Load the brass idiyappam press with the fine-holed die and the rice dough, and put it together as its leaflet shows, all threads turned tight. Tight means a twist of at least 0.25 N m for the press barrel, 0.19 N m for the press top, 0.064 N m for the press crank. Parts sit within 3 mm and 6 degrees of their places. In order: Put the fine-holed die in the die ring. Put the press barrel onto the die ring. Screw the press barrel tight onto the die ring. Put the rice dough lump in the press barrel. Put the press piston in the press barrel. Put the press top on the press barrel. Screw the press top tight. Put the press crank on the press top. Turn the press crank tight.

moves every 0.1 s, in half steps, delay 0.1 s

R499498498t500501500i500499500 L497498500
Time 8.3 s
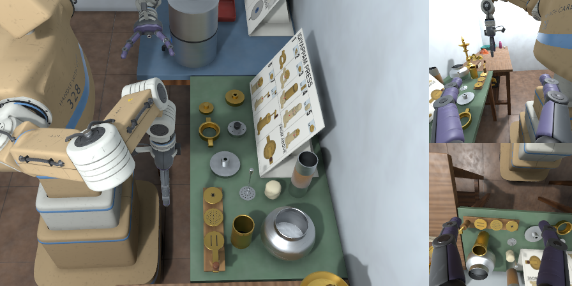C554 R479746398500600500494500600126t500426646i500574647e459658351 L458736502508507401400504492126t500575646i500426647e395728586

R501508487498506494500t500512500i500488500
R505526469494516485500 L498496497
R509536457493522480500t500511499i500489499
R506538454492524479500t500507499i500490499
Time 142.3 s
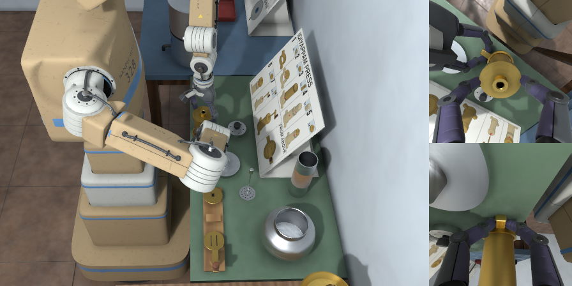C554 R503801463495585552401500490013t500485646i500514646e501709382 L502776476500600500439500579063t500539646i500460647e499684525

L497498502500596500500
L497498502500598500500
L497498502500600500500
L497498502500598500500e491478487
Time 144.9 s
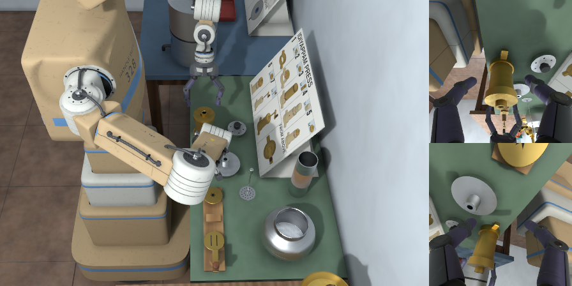C554 R506785433497592539411515458080t500452646i500548646e491689360 L502783493500589454600502504081t500549646i500452647e497693574

R509468393486456483500 L498550511492502496500
R509468393484458484500e454482457 L498528504
R509468395482458486500
R508468398483456487500 L498500501
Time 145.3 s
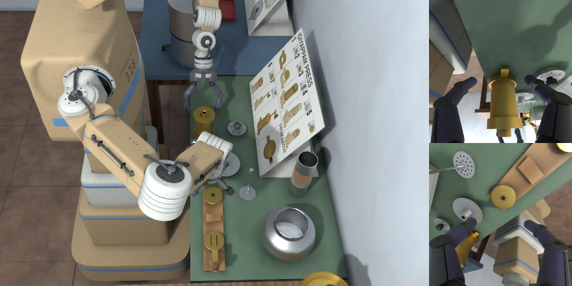C554 R507779409498596529431520430080t500452646i500548646e480685349 L501792495501586449600500501081t500549646i500452647e496699577

R509468395482456488500
R510468394482456488500e463492475
R509468395481456491500e465494478
R509466395481456494500
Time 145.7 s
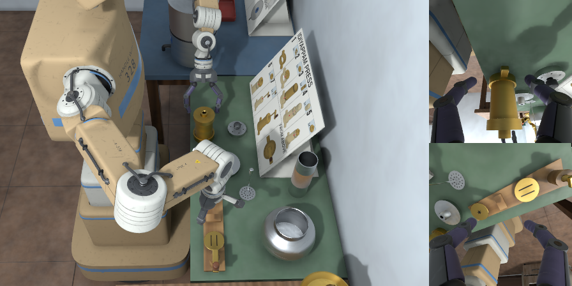C554 R509772386500599517460515410080t500452646i500548646e469683342 L501792495501586449600500501081t500549646i500452647e496699577

R510466394481454494500
R508470401482456496500e481486491
R507476409483462497500e489488495
R505498438486474498500e500498500
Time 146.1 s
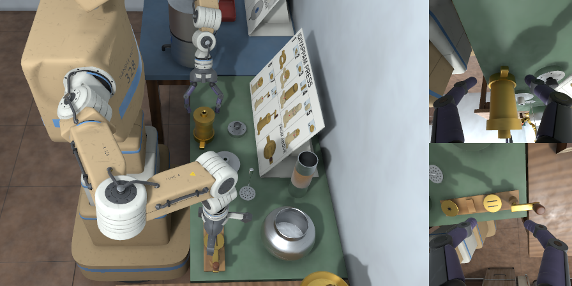C554 R511766363500600505492505400080t500452646i500548646e464681340 L502792495501586449600500501081t500549646i500452647e496699577

R503518466492486499500e508502504
R501514487e507504503
R499502498497498500500e507502503
hold
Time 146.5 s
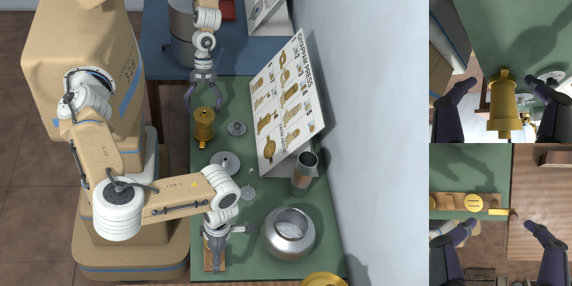C554 R512769356500600501501501400080t500452646i500548646e464682340 L502792495501586449600500501081t500549646i500452647e496699577

hold
R498496501
hold
R500496503
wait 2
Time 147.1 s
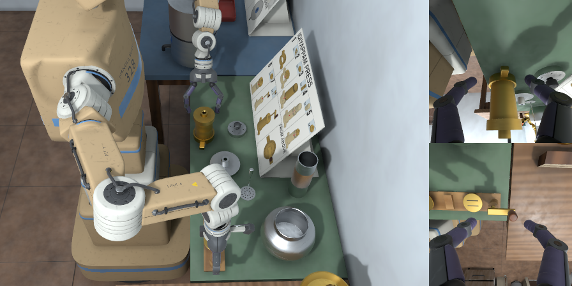C554 R512769356500600500502500400080t500452646i500548646e464682340 L501792495501586449600500501081t500549646i500452647e496699577

R497494502
hold
hold
R500518500 L510508493500514500500t500489500i500512500
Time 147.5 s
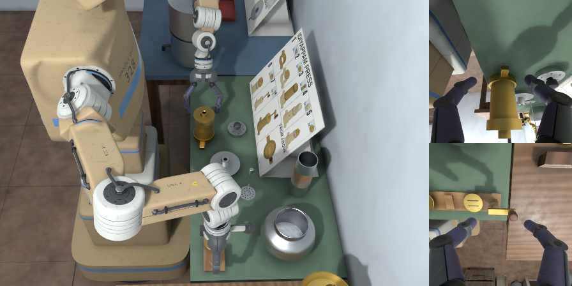C554 R512769356500600500502500400080t500452646i500548646e464681340 L501792495501586449600500501081t500549646i500452647e496699577

R500538500500498500500 L518520484500524500500
R502542499 L513526481500516500500t500490500i500512500
R499538498 L503528483500506500500t500489500i500512500
R497530500 L495524486t500489500i500512500
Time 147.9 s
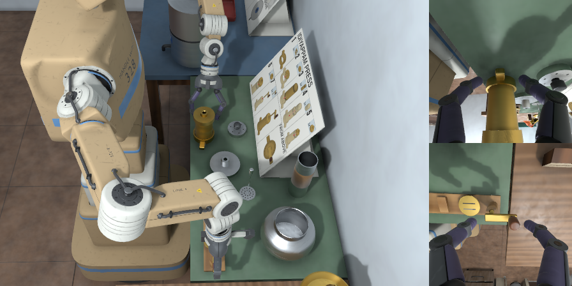C554 R512778355500600500502500400080t500452646i500548646e466684341 L504798491494586449599501489055t500536646i500465647e498703570

R498520501500498497500 L496516491t500498500i500504500
R497510502 L497510495t500488497i500518495
R497502502 Lt500495499i500507498
L498498501t500484496i500521493
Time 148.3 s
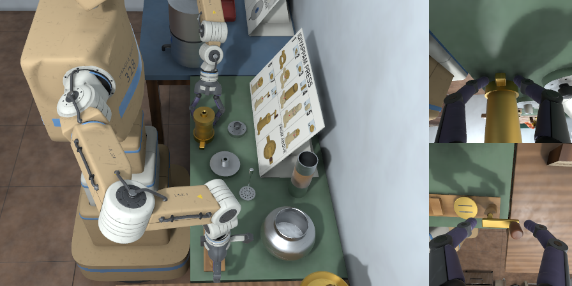C554 R512781355500600500503500400080t500452646i500548646e467686341 L504801490494586449599500489033t500527645i500477645e498705568

Lt500502501i500494502
Rt500507500i500493500 Lt500499502i500500503
Rt500513500i500487500 Lt500493503i500493504
Lt500490501i500497501
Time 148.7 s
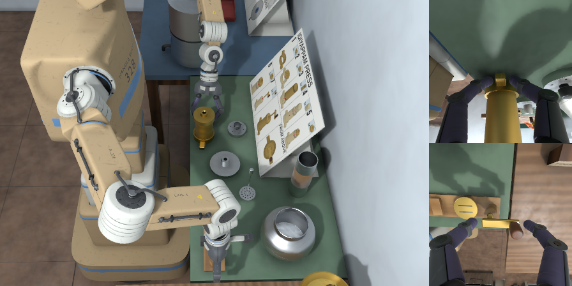C554 R512781355501600500503500400074t500455646i500545646e467686341 L504801490495586449599500490027t500523645i500479646e498705568

Rt500500499i500498500 Lt500497500i500502500
Rt500503499i500493499 Lt500498498i500511498
Rt500509498i500486498 Lt500495497i500517496
Rt500513499i500481497 Lt500490495i500520493
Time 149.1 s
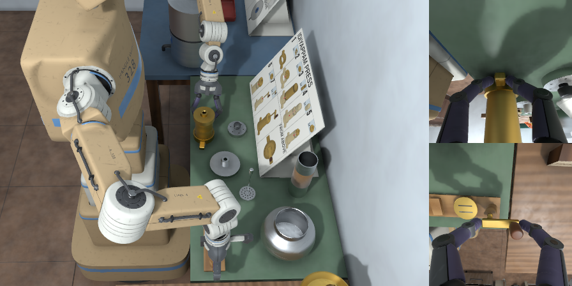C554 R512781355501600500503500400060t500461645i500538646e467686341 L504801490495586449599500490016t500516646i500483646e498705568

Lt500492497i500513495
Rt500514498i500481497 Lt500491497i500513495
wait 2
R498472501 L501498502500504500500e504494492
R498446501 L504498502500508500500e507492485
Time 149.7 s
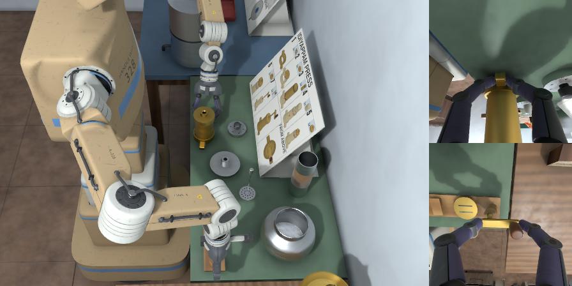C554 R512781355500600500503500400058t500463646i500537646e467686341 L504801490494586449599500489013t500515645i500486646e498705568

R497430502 L506498501500512500500t500491496i500515494
R497424507 L507498500500516500500t500490496i500516493
R496434525498502501500 L507498500499516498500
R493446552498504501500 L506498501499512498500t500491496
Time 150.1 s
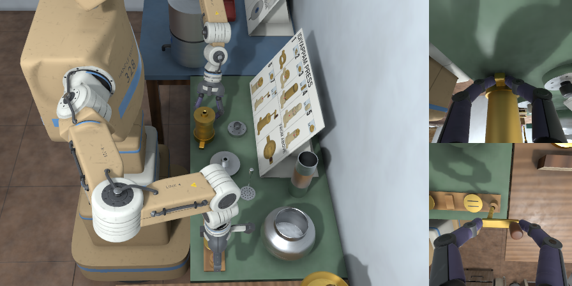C554 R512765357501600500503500400058t500463646i500537646e464681340 L505801489488586450598500478013t500514645i500485646e500703565

R490462576500504503500e530470521
R487474593501506502500e536468526
R487480598501506502500e541472530
R486480601501506502500e547466538 L498498501500500500500
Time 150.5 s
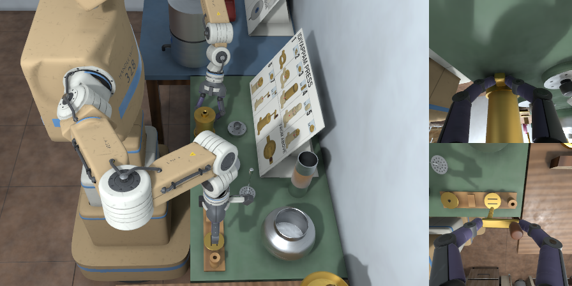C554 R511759373501600500499500400058t500463646i500537646e468676343 L506801489487586450597500476013t500515645i500485646e500703564

R485482599500506500500e549458548
R485482596502506499500
R485480599503508500500
R487482598503506500500
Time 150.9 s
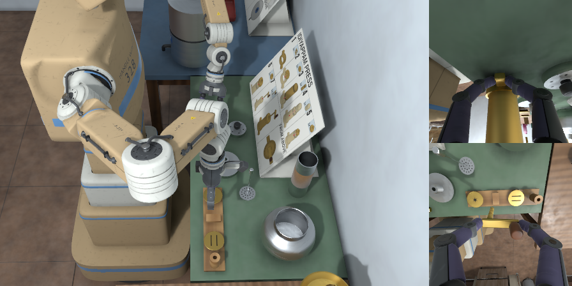C554 R508755397501600499493500400058t500463646i500537646e481667355 L506801489487586450597500476013t500515645i500485646e500703564

R486482601501506502500
R487480598501506502500
R487480598503506500500e539476578
R486482601503506500500e535476583
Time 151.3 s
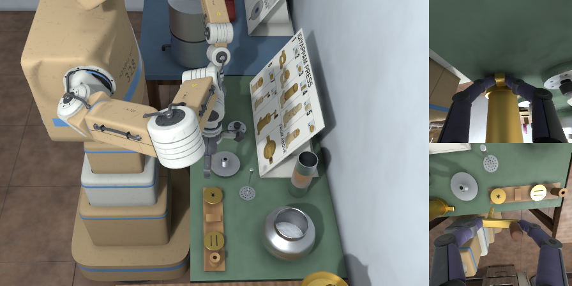C554 R507752416500600499489499401058t500463646i500537646e489663367 L506801489487586450597500476013t500515645i500485646e500703564

R487482598500506500500e531480588
R487482595500506500500e526486587
R487480598503506500500e518488588
R487480595503506500500
